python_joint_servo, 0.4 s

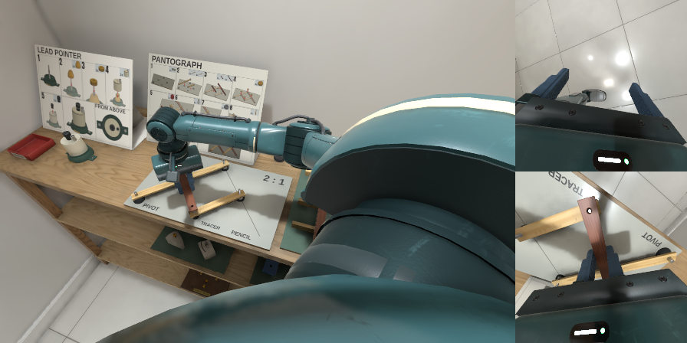R joints 50 36 -54 79 58 -92 -124, 519 -255 906, 0 0 -100, 41 91 0, 21. L joints 28 6 -119 30 66 -59 138, 200 254 547, -31 47 -82, 92 -6 -38, 110. Torso joints 498. Base. Head -48 46. Camera 82 -60 1427, 46 -52 -72, -75 -66 0
right.servo_j([0.868, 0.633, -0.947, 1.377, 1.004, -1.603, -2.163])
right.gripper.move(0.021)
left.servo_j([0.492, 0.103, -2.069, 0.521, 1.149, -1.025, 2.404])
left.gripper.move(0.110)
torso.move(0.498)
base.move(0.000, 0.000, 0.000)
head.move(-0.846, 0.810)

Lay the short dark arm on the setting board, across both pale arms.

right.servo_j([0.863, 0.627, -0.952, 1.364, 0.999, -1.590, -2.176])
right.gripper.move(0.000)
